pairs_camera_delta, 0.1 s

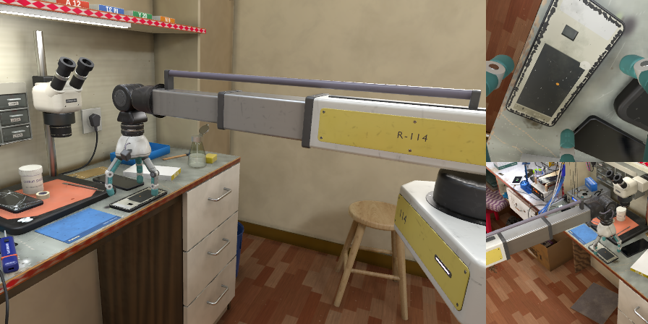R -299 69 1004, -4 96 27, -90 -15 41, 114, tips 0 -66 147, 57 33 147, -56 33 147. Camera 391, 4 -96 -28

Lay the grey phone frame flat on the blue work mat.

position x=+0 y=+0 z=+0 rotation rx=+0.0 ry=+0.1 rz=+0.0 grip=+1 thumb thumb_x=+0 thumb_y=+0 thumb_z=+0 index index_x=+0 index_y=+0 index_z=+0 middle middle_x=+0 middle_y=+0 middle_z=+0
